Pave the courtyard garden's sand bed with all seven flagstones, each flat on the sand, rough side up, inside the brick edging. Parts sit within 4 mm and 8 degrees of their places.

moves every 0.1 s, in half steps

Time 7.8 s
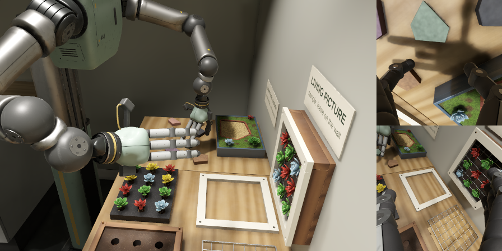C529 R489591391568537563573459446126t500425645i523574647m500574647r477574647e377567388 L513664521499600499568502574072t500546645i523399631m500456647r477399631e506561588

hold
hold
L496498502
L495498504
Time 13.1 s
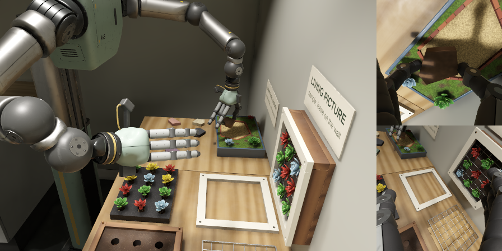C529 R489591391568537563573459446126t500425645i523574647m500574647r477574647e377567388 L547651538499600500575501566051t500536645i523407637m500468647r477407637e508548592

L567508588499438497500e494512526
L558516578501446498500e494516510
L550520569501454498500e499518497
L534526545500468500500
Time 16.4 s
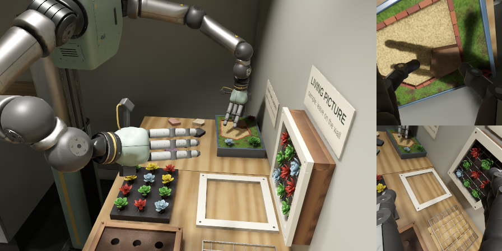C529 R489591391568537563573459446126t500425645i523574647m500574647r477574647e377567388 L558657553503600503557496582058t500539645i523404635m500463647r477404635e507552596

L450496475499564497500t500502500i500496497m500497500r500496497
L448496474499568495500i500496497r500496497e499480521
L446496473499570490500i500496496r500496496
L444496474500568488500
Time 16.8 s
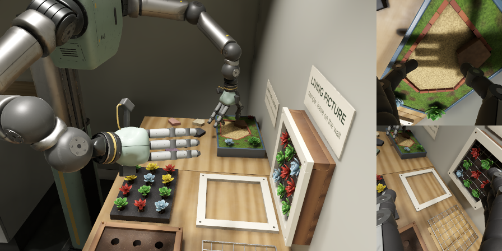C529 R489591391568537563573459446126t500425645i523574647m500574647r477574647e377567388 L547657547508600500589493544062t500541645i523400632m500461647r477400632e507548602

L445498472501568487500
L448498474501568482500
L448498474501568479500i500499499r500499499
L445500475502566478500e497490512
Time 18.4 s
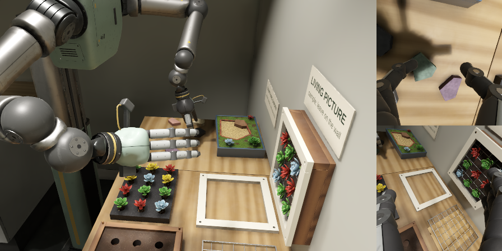C529 R489591391568537563573459446126t500425645i523574647m500574647r477574647e377567388 L503657521523596483493484402062t500541645i523398629m500461647r477398629e509544592

L453504473527564513500e506484422
L452506472527564513500e501488415
L450510471522564513500e495494414
L452514472521564512500
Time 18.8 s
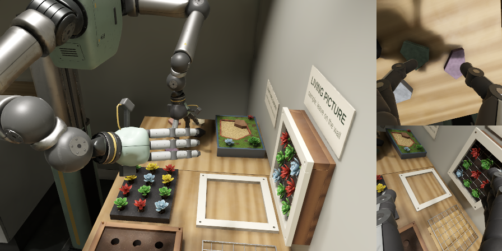C529 R489591391568537563573458446126t500425645i523574647m500574647r477574647e377567388 L492659515508600494448499415062t500541645i523398629m500461647r477398629e509542574

L456518476516560509500
L459522478510556506500
L469526486505540503500
L479526492502526501500
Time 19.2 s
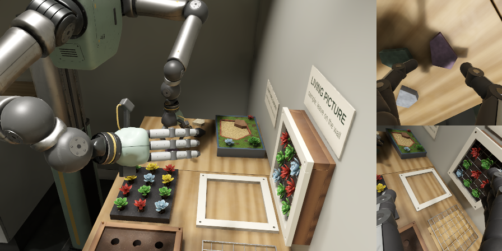C529 R489591391568537563573459446126t500425645i523574647m500574647r477574647e377567388 L484664510502600501419502441062t500541645i523398629m500461647r477398629e507543561

L489518498
hold
hold
hold
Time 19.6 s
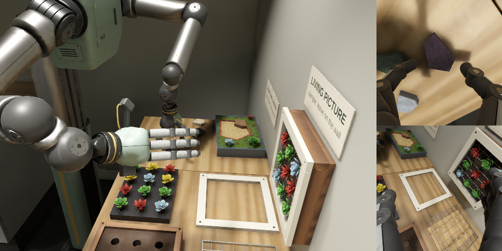C529 R489591391568537563573459446126t500425645i523574647m500574647r477574647e377567388 L483666509502600501416502446062t500541645i523398629m500461647r477398629e506545559

L496508502499502502500
L495518504t500498500m500502500
L495524504i500501501m500504500r500501501
L498524503t500495500i500503503m500507499r500503503e496528502
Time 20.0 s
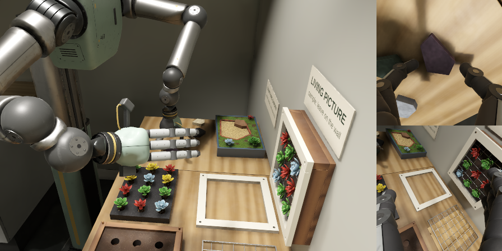C529 R489591391568537563573459446126t500425645i523574647m500574647r477574647e377567388 L482670510501600501416501446059t500539645i523398629m500463647r477398629e506548559

L499518502t500498500i500499500m500502500r500499500e497526505
L498512503t500495500i500499499m500503500r500499499
L499508502t500495500m500505500
Lt500495500
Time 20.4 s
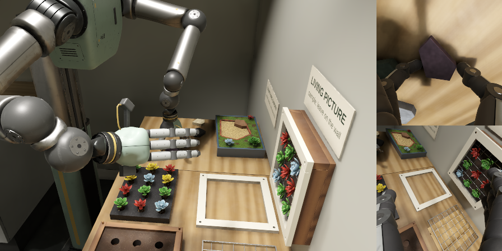C529 R489591391568537563573459446126t500425645i523574647m500574647r477574647e377566388 L482673510501600501416501446051t500535645i523400631m500467647r477400631e505551560

L498500503t500495500m500505500
Lt500498499i500497497r500497497
Lt500496499i500500499m500507498r500500499
Li500502502r500502502
Lt500494499i500503502m500508498r500503502
Li500503502r500503502
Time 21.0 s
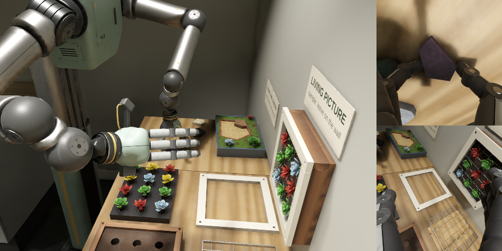C529 R489591391568537563573459446126t500425645i523574647m500574647r477574647e377567388 L482673510501600501416501446046t500533645i523404635m500470646r477404635e505552560

L499494502m500507499
L502476501500498500500i500505503r500505503
L509452505500492500500i500506504r500506504
L534434513498478499500
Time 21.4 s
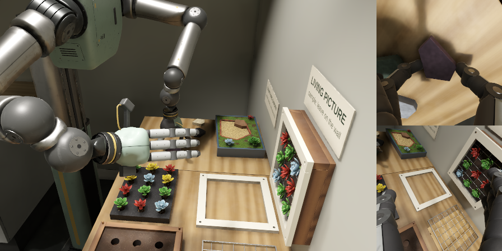C529 R489591391568537563573459446126t500425645i523574647m500574647r477574647e377566388 L483668510501600501417501444046t500533645i523410639m500469646r477410639e506548561

L560428521498460499500i500505503r500505503
L584438531500444500500
L602454537500434500500
L609470539500430500500i500502501r500502501
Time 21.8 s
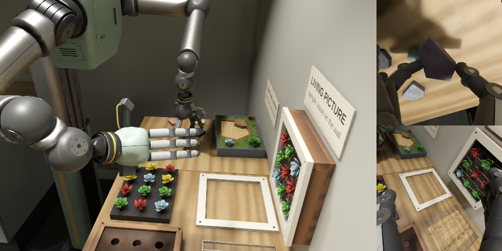C529 R489591391568537563573458446126t500425645i523574647m500574647r477574647e377567388 L500656515501600501444501417046t500533645i523414641m500469646r477414641e509540574

L609482539500428500500
L608492538498428499500
L608496538498428499500
L609498539500428500500
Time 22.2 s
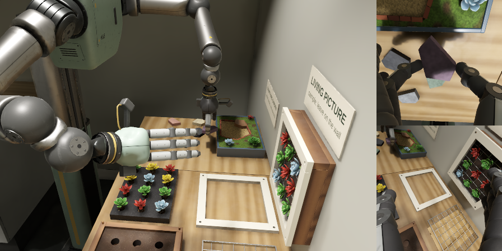C529 R489591391568537563573458446126t500425645i523574647m500574647r477574647e377566388 L525654523500600501495501400046t500533645i523415642m500469646r477415642e510541583

L609498539501428498500
L610500542499428497500
L609502539499428497500
L602508537499434497500
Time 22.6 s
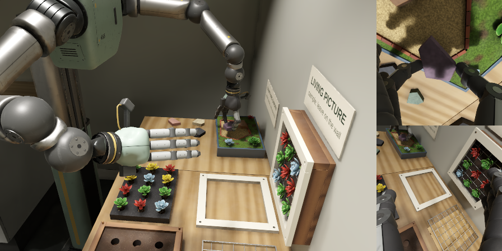C529 R489591391568537563573458446126t500425645i523574647m500574647r477574647e377566388 L549654531499600501548501412046t500533645i523415642m500469646r477415642e509545582

L588510531501442498500
L565512524501456498500
L542514515499470497500
L519510511499486497500
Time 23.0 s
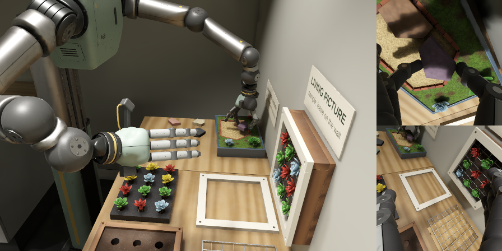C529 R489591391568537563573459446126t500425645i523574647m500574647r477574647e377567388 L564658536499600501575501433046t500533645i523415642m500469646r477415642e508552571

hold
hold
hold
L494500499511500481500
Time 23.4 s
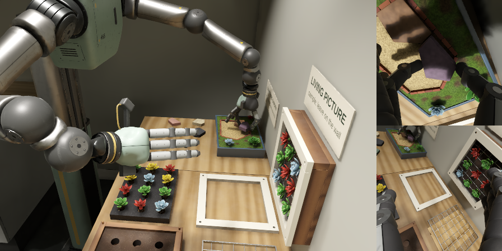C529 R489591391568537563573459446126t500425645i523574647m500574647r477574647e377567388 L565658537500600501576501435046t500533645i523415642m500469646r477415642e507553571

L491504495519502465500
L491506495513502473500
L493508500504500489500
L495512501
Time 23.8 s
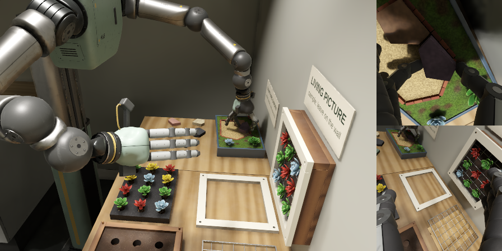C529 R489591391568537563573458446126t500425645i523574647m500574647r477574647e377567388 L564660536517598510575494434046t500533645i523415642m500469646r477415642e508552576

L495514504500500500500
L497510505
L498504503
L499502502498500499500
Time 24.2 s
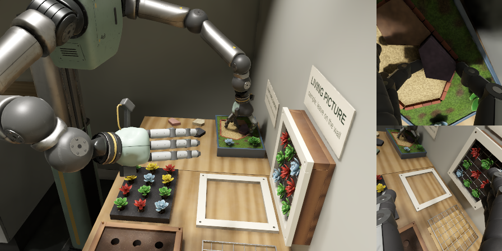C529 R489591391568537563573459446126t500425645i523574647m500574647r477574647e377566388 L564663536517598510575494434046t500533645i523415642m500469646r477415642e508553575

L499502502496500495500
L498502503496500495500
L498502503496500495500
hold
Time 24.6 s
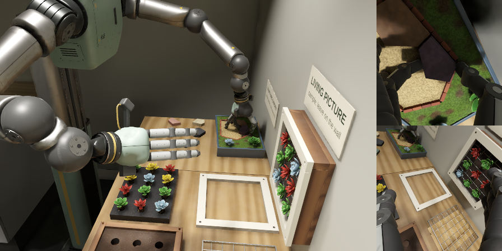C529 R489591391568537563573458446126t500425645i523574647m500574647r477574647e377567388 L564663536520598508575490434046t500533645i523415642m500469646r477415642e508554578

hold
hold
L498500503t500497499m500505499
Lt500499500m500501500
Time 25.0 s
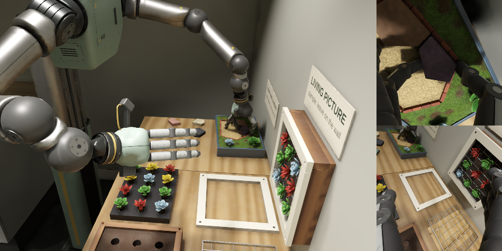C529 R489591391568537563573459446126t500425645i523574647m500574647r477574647e377566388 L564664536520598508574490434046t500533645i523415642m500469646r477415642e508554579

L498498503t500501500m500499500
L498492503t500501500
L499478502t500501500m500499500
L495464504498502499500t500502500i500497498m500498500r500497498
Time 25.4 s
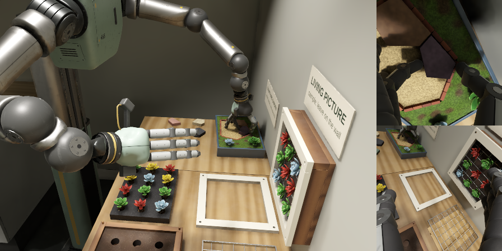C529 R489591391568537563573459446126t500425645i523574647m500574647r477574647e377567388 L564662536520598508575490434048t500534645i523415642m500468647r477415642e508552579

L477468507497510501500t500504500i500490493m500496500r500490493
L454480515497520501500t500502500i500487491m500498500r500487491
L432490520497530494500t500504500i500487491m500496500r500487491
L418494526494538483500t500507500i500491494m500493500r500491494e487496606
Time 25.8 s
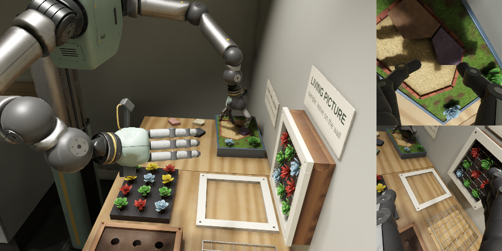C529 R489591391568537563573459446126t500425645i523574647m500574647r477574647e377567388 L556657538523597503565487425054t500536645i523403634m500465647r477403634e508547592

L404498529492544470500t500510500i500495496m500490500r500495496e471516629
L396500531494546459500t500511500m500490500e459524625
L392500529501546475500i500499498r500499499
L394500526512546503500i500497497r500497497
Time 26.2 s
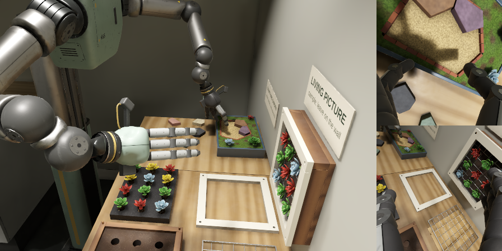C529 R489590392568537563573458446126t500425645i523574647m500574647r477574647e377566388 L535656544542590489532474409075t500547645i523400632m500454647r477400632e501550617

L412506520521540531500t500502500i500497498
L430514517525534547500
L440522516526530550500i500497497
L444530516522526545500
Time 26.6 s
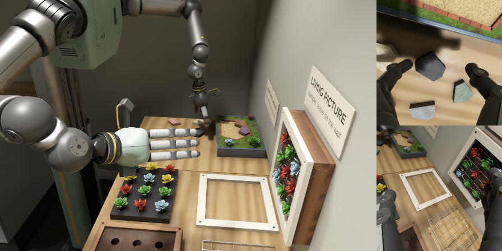C529 R489591391568537563573459446126t500425645i523574647m500574647r477574647e378566388 L518660548514599497509495401078t500548645i523398630m500453647r477400631e503547613

L457534514513520529500i500499499r500496497
L472536512505512515500
L487524506r500498498
hold
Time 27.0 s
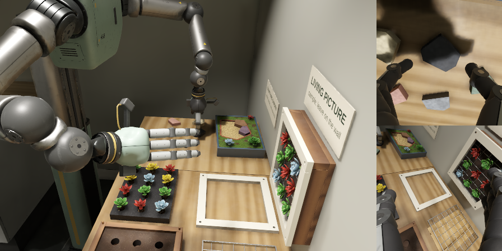C529 R489591391568537563573458446126t500425645i523574647m500574647r477574647e377566388 L511667550500600502500502400078t500548645i523397629m500453647r477397629e504550608

L499500502
hold
L499500502
L499508502503502499500
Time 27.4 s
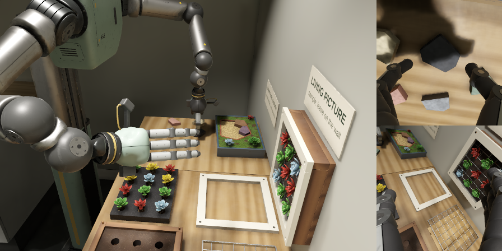C529 R489591391568537563573459446126t500425645i523574647m500574647r477574647e377566388 L511667550500600502500502400078t500548645i523397629m500453647r477397629e504551608

L499518502t500499500m500501500
L499522502m500503500
L499522502t500496500i500504504m500507500r500504504
L499520502t500498500i500500501m500502500r500501500
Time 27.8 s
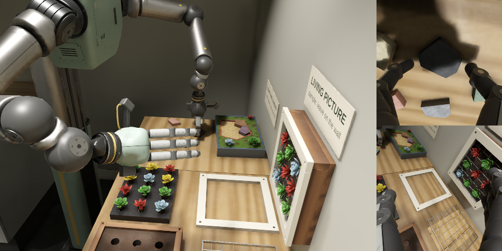C529 R489591391568537563573459446126t500425645i523574647m500574647r477574647e377566388 L512671550500600503499503400074t500547645i523398630m500456647r477398629e504553606

L499516502t500496500m500503500
L498510503t500493500i500499499m500505500r500498498
Lt500496500
L499500502t500495500m500505500
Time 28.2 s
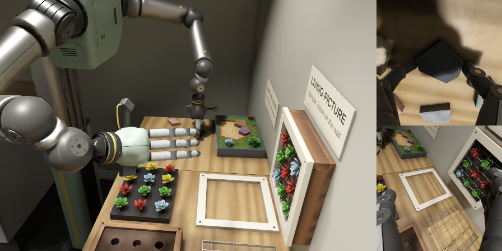C529 R489591391568537563573459446126t500425645i523574647m500574647r477574647e377566388 L511674550500600503499503400064t500542645i523399631m500461647r477397629e504555605

Lt500499500m500501500
Lt500496500i500499499m500506500r500502502
Lt500495500i500503502m500508499r500506505
Li500505504m500509499r500506505
Lt500494499i500505504r500506505
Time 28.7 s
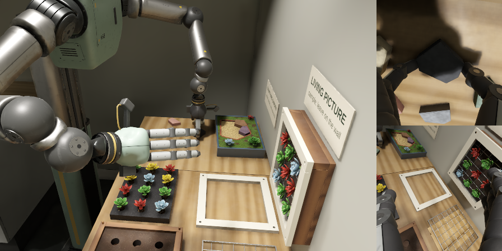C529 R489591391568537563573459446126t500425645i523574647m500574647r477574647e377566388 L512674550500600503499503400061t500541645i523404635m500463647r477402633e504555605

L498498503i500502502r500506505
L499482502r500507505
L502462501r500507505
L517442498500498500500e508458502
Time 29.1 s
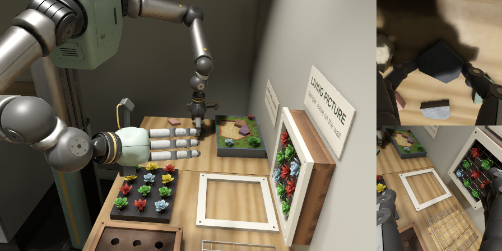C529 R489591391568537563573459446126t500425645i523574647m500574647r477574647e377566388 L512670550500600503499503400060t500541645i523407637m500463647r477409638e505553606

L537430496500494500500i500501501r500504503
L565434492500492500500
L589454490500488500500r500501500
L602476488500488500500r500499499
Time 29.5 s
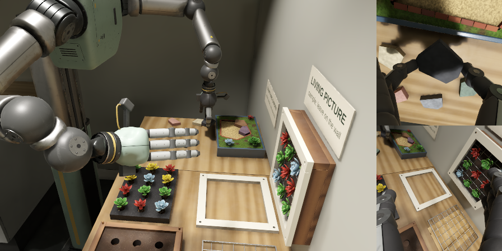C529 R489591391568537563573458446126t500425645i523574647m500574647r477574647e377567388 L525658548500600503505503400060t500541645i523408638m500463647r477413641e506544604

L605490487500488500500
L598498488500488500500r500502501
L582502490499488497500
L563504495499492497500
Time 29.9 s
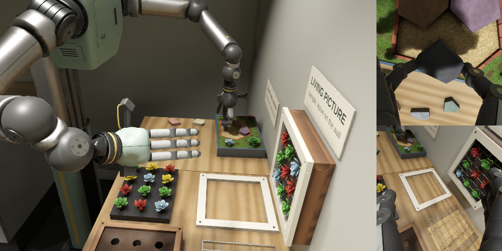C529 R489591391568537563573459446126t500425645i523574647m500574647r477574647e377567388 L547657545499600503514503401060t500541645i523408638m500463647r477414641e508546593

L543506498499494497500r500502501
L522506499
L506502501
hold
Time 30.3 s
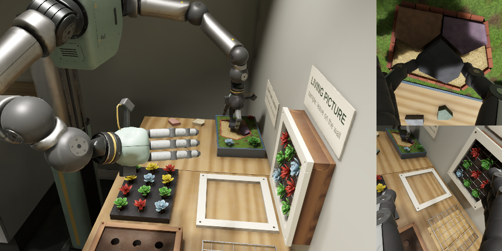C529 R489591391568537563573459446126t500425645i523574647m500574647r477574647e377567388 L553659544500600503517503401060t500541645i523408638m500463647r477415642e509548588

hold
L499502502503500502500
L498506499505500503500
L498508499
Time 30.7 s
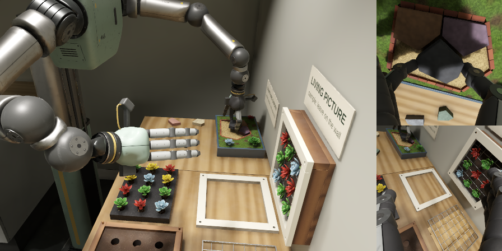C529 R489591391568537563573459446126t500425645i523574647m500574647r477574647e377567388 L553660544499600506517506402060t500541645i523408638m500463647r477415642e509548585

L499510502
L498512503
L500512504
L500508504
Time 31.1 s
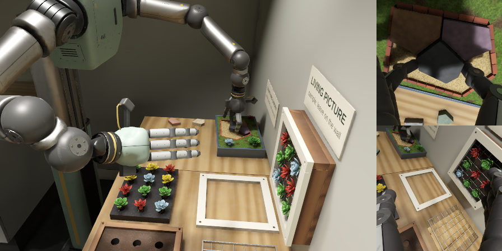C529 R489591391568537563573458446126t500425645i523574647m500574647r477574647e377567388 L553663544499600506517506402060t500541645i523408638m500463647r477415642e509550584

L499506502
L499504502
L499504502
L499502502
